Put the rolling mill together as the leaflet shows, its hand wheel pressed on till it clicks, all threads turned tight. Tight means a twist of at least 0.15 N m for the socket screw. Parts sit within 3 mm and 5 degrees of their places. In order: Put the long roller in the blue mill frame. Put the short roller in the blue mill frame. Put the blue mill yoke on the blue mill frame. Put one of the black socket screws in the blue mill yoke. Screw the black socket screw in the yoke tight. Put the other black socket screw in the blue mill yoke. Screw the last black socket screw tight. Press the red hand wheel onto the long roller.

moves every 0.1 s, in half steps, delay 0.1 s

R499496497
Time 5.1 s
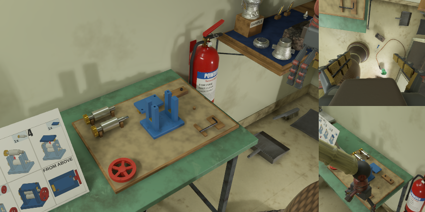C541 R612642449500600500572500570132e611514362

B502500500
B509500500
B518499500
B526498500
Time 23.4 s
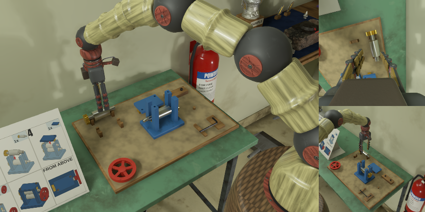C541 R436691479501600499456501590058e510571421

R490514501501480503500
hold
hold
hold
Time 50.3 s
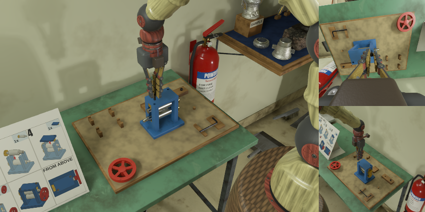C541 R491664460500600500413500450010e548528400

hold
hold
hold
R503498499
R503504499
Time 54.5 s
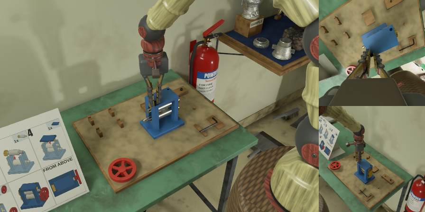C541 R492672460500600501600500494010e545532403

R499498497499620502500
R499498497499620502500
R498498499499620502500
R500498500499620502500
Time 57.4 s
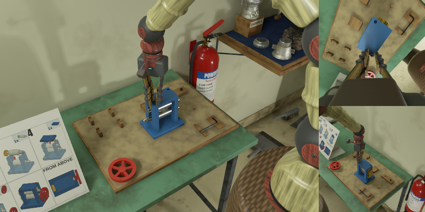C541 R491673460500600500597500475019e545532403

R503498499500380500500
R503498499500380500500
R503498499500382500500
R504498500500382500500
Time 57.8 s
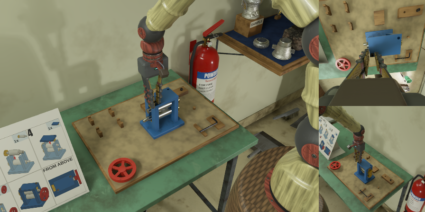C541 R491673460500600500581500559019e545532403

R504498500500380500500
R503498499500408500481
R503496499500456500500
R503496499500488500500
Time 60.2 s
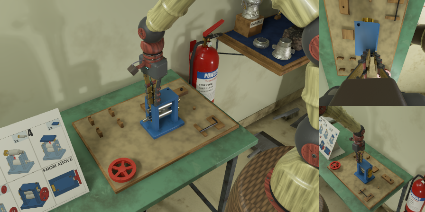C541 R491673460500600500548500412010e544532403

R503496499499618502500
R503496499500620500500
R503496499500620500500
R503494499500592500500
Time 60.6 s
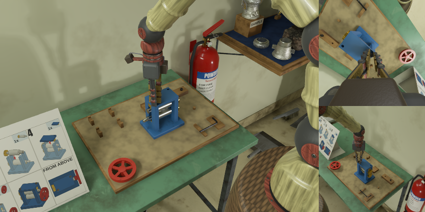C541 R491673460500600500472500404010e545532404

R503494499500546500500
hold
hold
R503494499500498500510
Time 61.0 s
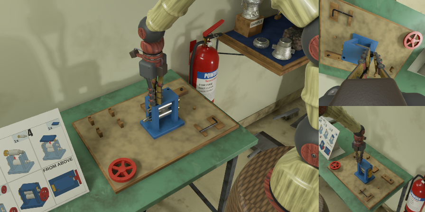C541 R491673460500600500444500417010e545532404

R503494499500500500509
hold
hold
hold
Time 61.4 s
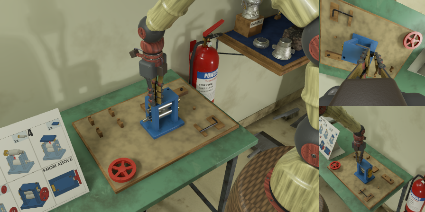C541 R491673460500600500444500417020e545532403

hold
R503498499500490500500
R503498499500450500500
R503498499500406500500
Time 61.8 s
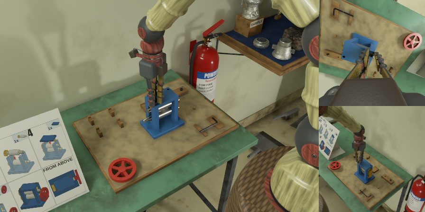C541 R491673460500600500450500413019e545532404

R503498499500384500500
R503496499500380500500
R504496500500380500500
R504496500500380500500
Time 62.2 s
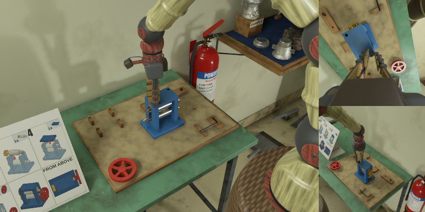C541 R491673460500600500532500405019e544532403

R503498499500380500500
R503498499500380500500
R503496499500380500500
R503496499500380500500
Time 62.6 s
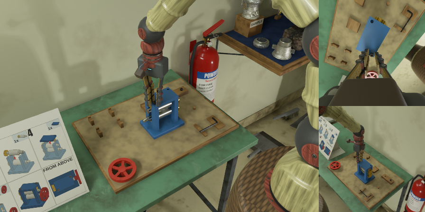C541 R491673460500600501597500476019e545532403

R503496499500378500500
R503498499498378499500
R504498500500380500500
R504498502500380500500
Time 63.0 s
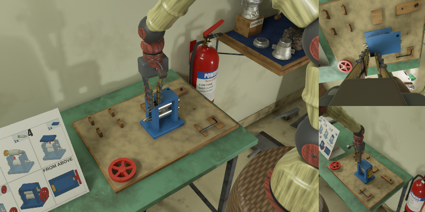C541 R491673460500600500585500552019e545532403

R503496499500380500500
R503496499500380500500
R503496499500380500500
R503496499500380500500
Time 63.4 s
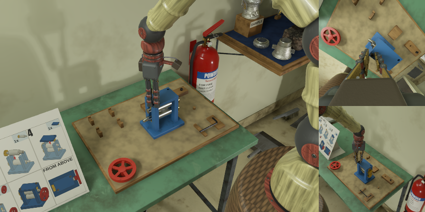C541 R491673460500600500512500599019e545532403

R502496501500380500500
R502498501500380500500
R503498499502380501500
R503496499502380501500
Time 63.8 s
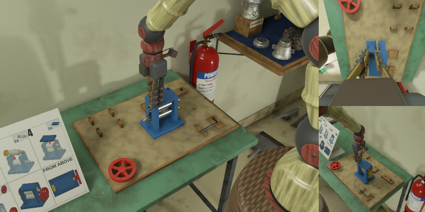C541 R491673460500600500430500572019e545533404

R503496499500380500500
R503496499500380500500
R503498499500380500500
R503496499500388500481
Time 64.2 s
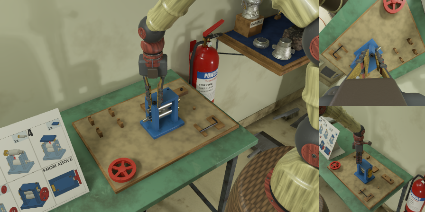C541 R491673460500600500400500491019e545532404

R503496499500428500500
hold
hold
hold
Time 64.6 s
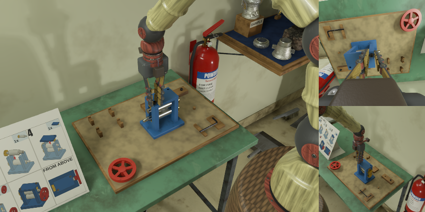C541 R491673460500600500413500450018e545532403

hold
hold
hold
R503498499500508500500
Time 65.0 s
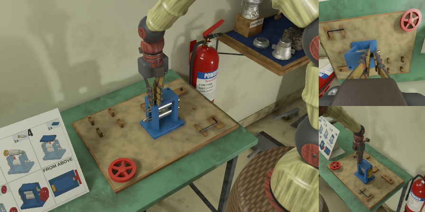C541 R491673460500600500413500450011e545532403

R503498499500548500500
R503498499500594500500
R503498499500616500500
R503496499500620500500
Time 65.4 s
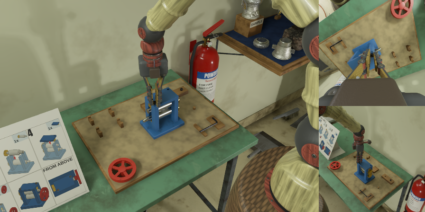C541 R491673460500600500400500495010e545532403

R503496499500620500500
R504496497500620500500
R504496497502620501500
R504496497500620500500
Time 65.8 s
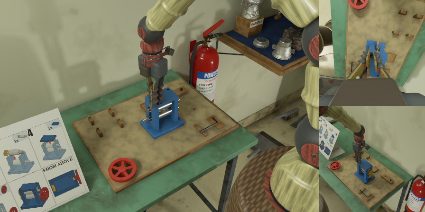C541 R491673460500600500433500574010e545533403

R504496497499620502500
R504496497499620502500
R504496497499622502500
R504496497500622500500
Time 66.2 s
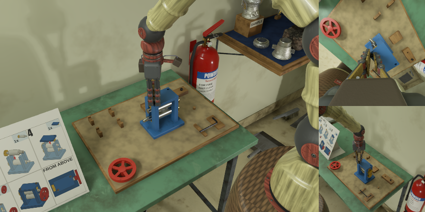C541 R491673460500600500516500599010e545532403

R502496496500620500500
R502496496499620502500
R502496496499620502500
R502496496499620502500
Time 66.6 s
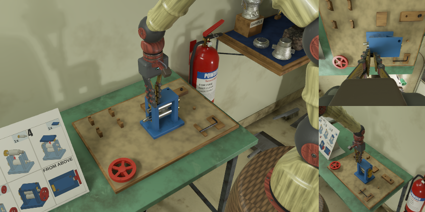C541 R491673460500600500587500548010e545532403

R502496496500620500500
R502496496500620500500
R501496498499620502500
R501496498499620502500
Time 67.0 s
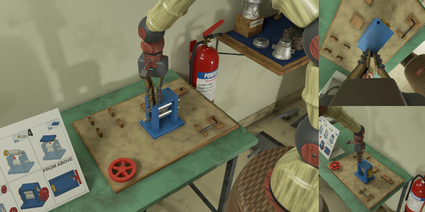C541 R492673460500600500593500462010e545532403

R501496498500622500500
R501496498502622501500
R501496498502620501500
R501496498499620502500
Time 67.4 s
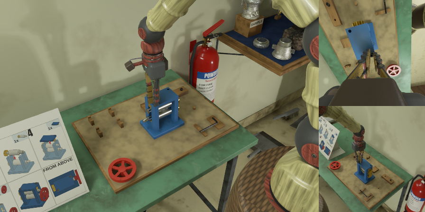C541 R491673460500600500528500404010e545533403

R501496498499620502500
R503496499500612500500
R503494499500570500500
R503494499500526500500
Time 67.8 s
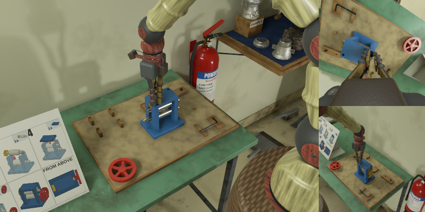C541 R491673460500600500446500416010e545533403

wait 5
R503492499
hold
hold
R503492499500500500510
R503492499500500500509
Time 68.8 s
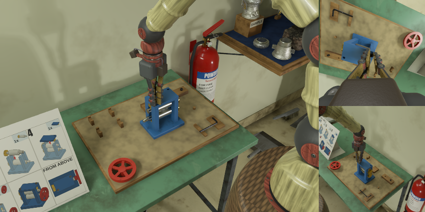C541 R491673460500600500444500417010e545532403

hold
hold
hold
hold
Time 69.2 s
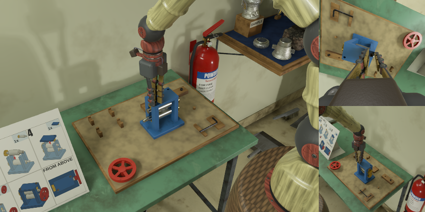C541 R491673460500600500444500417019e545532403

R502498501500474500500
R503498499500426500500
R503498499500392500500
R504498500500380500500
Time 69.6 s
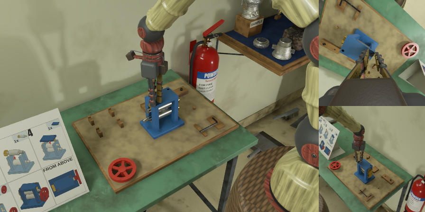C541 R491673460500600500477500403019e545532403

R504496500500380500500
R503496499500380500500
R503496499500380500500
R503498499500380500500
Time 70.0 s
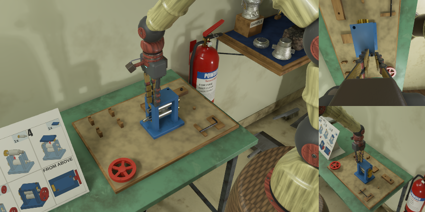C541 R491673460500600500561500421019e545532403

R503498499500380500500
R503496499500380500500
R503496499500380500500
R504496500500380500500
